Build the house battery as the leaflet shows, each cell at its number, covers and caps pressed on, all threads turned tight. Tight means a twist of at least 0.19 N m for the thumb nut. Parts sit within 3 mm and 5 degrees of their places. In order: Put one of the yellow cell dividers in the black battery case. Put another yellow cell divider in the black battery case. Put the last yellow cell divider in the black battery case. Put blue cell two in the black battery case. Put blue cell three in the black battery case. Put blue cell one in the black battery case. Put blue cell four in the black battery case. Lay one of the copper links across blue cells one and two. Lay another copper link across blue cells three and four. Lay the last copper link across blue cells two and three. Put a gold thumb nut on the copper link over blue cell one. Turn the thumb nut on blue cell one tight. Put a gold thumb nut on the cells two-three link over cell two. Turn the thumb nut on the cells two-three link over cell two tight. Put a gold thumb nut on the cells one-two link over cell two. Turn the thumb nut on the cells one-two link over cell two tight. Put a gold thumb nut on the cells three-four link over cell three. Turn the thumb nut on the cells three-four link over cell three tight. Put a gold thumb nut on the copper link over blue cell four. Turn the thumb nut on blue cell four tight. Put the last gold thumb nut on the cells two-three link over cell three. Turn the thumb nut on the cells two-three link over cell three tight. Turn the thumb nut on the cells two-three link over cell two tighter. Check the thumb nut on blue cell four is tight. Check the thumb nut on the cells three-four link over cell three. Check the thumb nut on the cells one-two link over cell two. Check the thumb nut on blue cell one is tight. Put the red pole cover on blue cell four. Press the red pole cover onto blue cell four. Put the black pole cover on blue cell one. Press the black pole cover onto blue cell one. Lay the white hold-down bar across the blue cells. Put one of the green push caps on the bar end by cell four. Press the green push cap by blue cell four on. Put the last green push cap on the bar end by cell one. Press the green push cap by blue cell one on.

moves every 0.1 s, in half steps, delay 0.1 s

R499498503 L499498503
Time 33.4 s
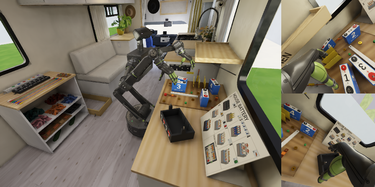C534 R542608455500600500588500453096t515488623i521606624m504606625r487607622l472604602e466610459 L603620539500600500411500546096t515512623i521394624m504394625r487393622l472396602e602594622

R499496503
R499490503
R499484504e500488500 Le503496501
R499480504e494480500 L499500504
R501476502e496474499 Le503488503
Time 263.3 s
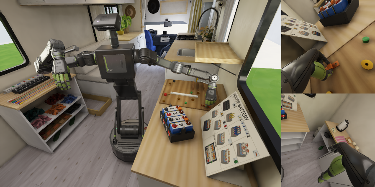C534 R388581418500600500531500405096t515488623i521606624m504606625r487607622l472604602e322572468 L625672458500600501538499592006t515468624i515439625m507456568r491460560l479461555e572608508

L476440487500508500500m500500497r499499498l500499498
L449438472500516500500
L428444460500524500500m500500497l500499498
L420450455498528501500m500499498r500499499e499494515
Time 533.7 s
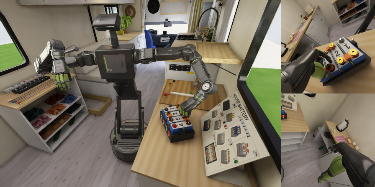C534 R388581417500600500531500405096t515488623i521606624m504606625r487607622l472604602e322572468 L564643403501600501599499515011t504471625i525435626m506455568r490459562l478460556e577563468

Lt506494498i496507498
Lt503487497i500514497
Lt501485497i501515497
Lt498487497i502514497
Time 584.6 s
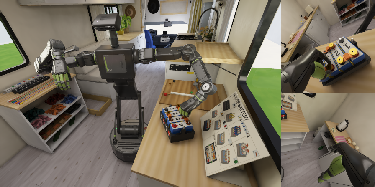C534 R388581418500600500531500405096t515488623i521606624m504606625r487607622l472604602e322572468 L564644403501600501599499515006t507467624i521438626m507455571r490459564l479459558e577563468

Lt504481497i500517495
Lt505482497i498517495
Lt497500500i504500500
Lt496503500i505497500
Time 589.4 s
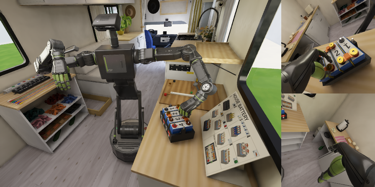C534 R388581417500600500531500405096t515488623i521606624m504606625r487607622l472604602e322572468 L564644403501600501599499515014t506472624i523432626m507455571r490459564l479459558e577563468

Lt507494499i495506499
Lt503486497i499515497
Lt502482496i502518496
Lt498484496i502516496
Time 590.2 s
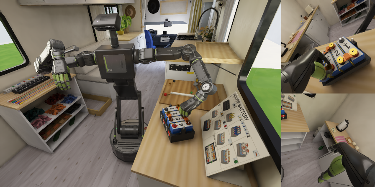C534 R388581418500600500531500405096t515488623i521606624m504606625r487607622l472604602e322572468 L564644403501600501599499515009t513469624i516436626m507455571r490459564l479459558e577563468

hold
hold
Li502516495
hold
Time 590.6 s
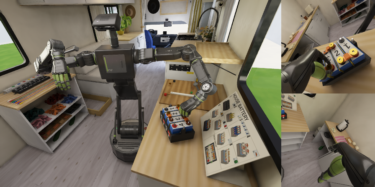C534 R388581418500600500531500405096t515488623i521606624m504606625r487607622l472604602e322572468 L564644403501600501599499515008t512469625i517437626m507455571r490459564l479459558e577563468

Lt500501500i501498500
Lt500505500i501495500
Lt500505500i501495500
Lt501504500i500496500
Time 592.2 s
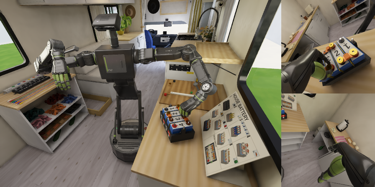C534 R388581418500600500531500405096t515488623i521606624m504606625r487607622l472604602e322572468 L564644403501600501599499515009t513470624i516436626m507455571r490459564l479459558e577563468

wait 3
Lt503484496i501515495
Lt502491497i500508497
Lt501501499i500498499
Lt500505500i500495500
hold
Lt501503500
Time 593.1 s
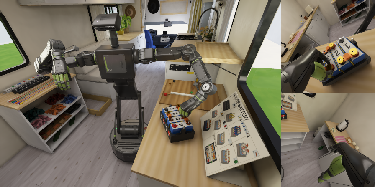C534 R388581417500600500531500405096t515488623i521606624m504606625r487607622l472604602e322572468 L564644403501600501599499515015t514474624i516432626m507455571r490459564l479459558e577563468

hold
Li499499500
Li499500500
Lm500500501r500501501l500501501
Lt500501500m499501503r500500502
Lt500499500i500504499r500501502l500501502
Lt500496500i501507499
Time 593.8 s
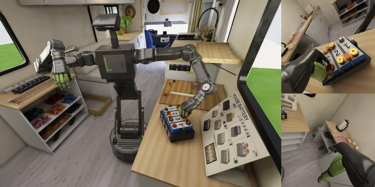C534 R388581417500600500531500405096t515488623i521606624m504606625r487607622l472604602e322572468 L564644403501600501599499515017t515475624i515431626m507456572r490459565l479460559e577563468

hold
Lt500496500i500499500
L499498503t500499500i500499500
Lt500497499i500505499l500500499
Lt500492498i501511498m500500497r500500497l500500497
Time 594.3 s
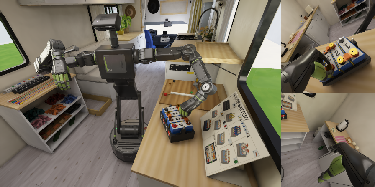C534 R388581418500600500531500405096t515488623i521606624m504606625r487607622l472604602e322572468 L564644403501600501599499515011t515471624i515434625m506456574r490460566l479461560e577563468

Lt501487497i502515496l501500497
Lt501488497m500500497r500500497
Lt501487497i502514496m500500497r500500497l501499498
Lt500490497i501511497m500500497l501500498
Lt500494499i500507499m500500497r500500497l500500498
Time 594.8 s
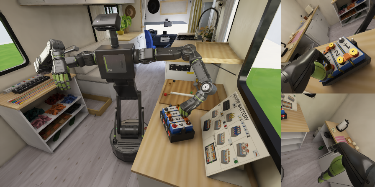C534 R388581418500600500531500405096t515488623i521606624m504606625r487607622l472604602e322572468 L564644403501600501599499515009t515470624i515436625m506456569r491460561l479460556e577563468

Lt500495499i500506499m500500497r500500497l500500498
Li501507498m500500497l500500498
Lr499499499l500499498
hold
hold
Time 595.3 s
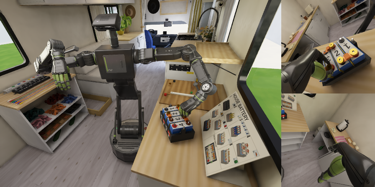C534 R388581418500600500531500405096t515488623i521606624m504606625r487607622l472604602e322572468 L564644403501600501599499515010t515471624i515435625m506456565r490459558l479459553e577563468

Lr500498499
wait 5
Lt501488497i502511497m500500501r500500501l500500501
Lt500502500i500498500m500500502r500500502
Lt500505500i500495500m500500503l500501502
Lm500500503r500501502l501501502
Lm500500503r500501502l501500502
Lr500500502
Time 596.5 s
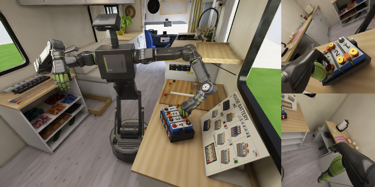C534 R388581417500600500531500405096t515488623i521606624m504606625r487607622l472604602e322572468 L564644403501600501599499515015t515474624i515431625m506456568r490458560l479460554e577563468

Lm500500502r500500502l500500502
Lt500495499i500505499
Lt501488498i501513498
Lt501482496i502518496m500500501r500500501
Lt498484496i503517495
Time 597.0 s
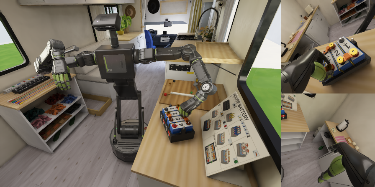C534 R388581418500600500531500405096t515488623i521606624m504606625r487607622l472604602e322572468 L564644403501600501599499515010t515470624i515435625m506456571r490459563l479460557e577563468

Li503517495
Lt497484496l500500501
Li503517495m500500501
Lt498482496i504517495r500500501
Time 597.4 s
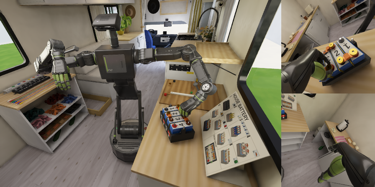C534 R388581418500600500531500405096t515488623i521606624m504606625r487607622l472604602e322572468 L564644403501600501599499515008t513470624i517436625m506456572r490459563l479460557e577563468

Lt498481496
Lt499481496i502517494l501500500
Lt500480496i500517494
Li499517495
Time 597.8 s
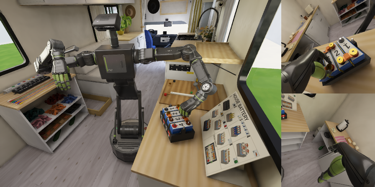C534 R388581418500600500531500405096t515488623i521606624m504606625r487607622l472604602e322572468 L564644403501600501599499515004t508467625i524440625m506456572r490459564l479460558e577563468

Lt494497499i503501500
L496498501500500500500t493500499i504498500
Lt493501499i505496500
L496498501t497503499i502495500
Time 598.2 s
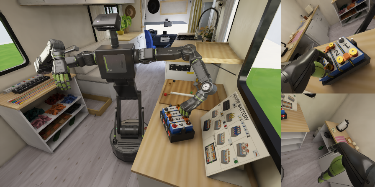C534 R388581418500600500531500405096t515488623i521606624m504606625r487607622l472604602e322572468 L564644403501600501599499516003t502466625i528441625m506456572r490459564l479460558e577563468

Lt505506500i496493500
Lt511507500i488493500
Lt514506500i486494500
Lt511501500i490500500
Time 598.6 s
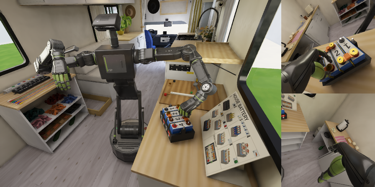C534 R388581417500600500531500405096t515488623i521606624m504606625r487607622l472604602e322572468 L564644403501600501599499515012t505472624i525434625m506456572r490459564l479460558e577563468

Lt506492499i496508499
Lt503484497i501516497
Lt502482496i502517496
Lt497484495i502516495
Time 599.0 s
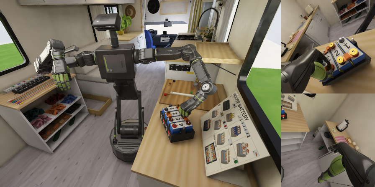C534 R388581417500600500531500405096t515488623i521606624m504606625r487607622l472604602e322572468 L564644403501600501599499515009t515470624i516436625m506456572r490459564l479460558e577563468

Li502516495
Lt497484495i503516494
Lt498483495i504517494
Lt498482496i505517495
Lt498481496i504517495
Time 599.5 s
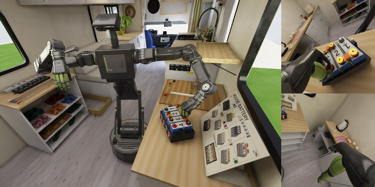C534 R388581417500600500531500405096t515488623i521606624m504606625r487607622l472604602e322572468 L564644403501600501599499516008t512470624i519437625m506456572r490459564l479460558e577563468

Lt498480496i502517495
Lt499480496i499517495
hold
Lt490497499i503500500
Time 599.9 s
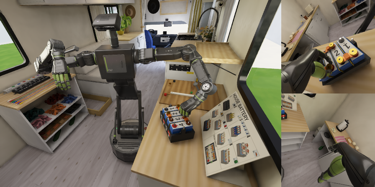C534 R388581418500600500531500405096t515488623i521606624m504606625r487607622l472604602e322572468 L564644403501600501599499516004t510468626i526441625m506456572r490459564l479460558e577563468

Lt489500499i506494501
Lt491502499i505492501
Lt501505499i499492500
Lt509507499i491492500
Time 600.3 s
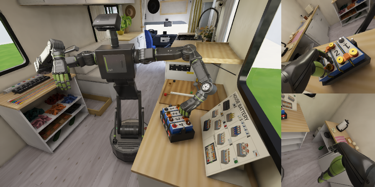C534 R388581417500600500531500405096t515488623i521606624m504606625r487607622l472604602e322572468 L564644403501600501599499515006t499468625i531439625m506456572r490459564l479460558e577563468

Lt514507499i487493500
Lt512504500i488497500
Lt507496499i493504499
Lt503487498i498513498
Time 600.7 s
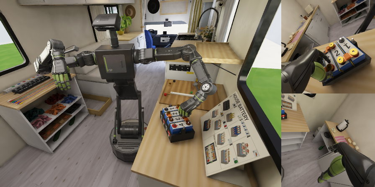C534 R388581418500600500531500405096t515488623i521606624m504606625r487607622l472604602e322572468 L564644403501600501599499515016t512475624i518431625m506456572r490459564l479460558e577563468

Lt502482496i501518496
Lt498484496i503517495
hold
Lt497484496i504516495
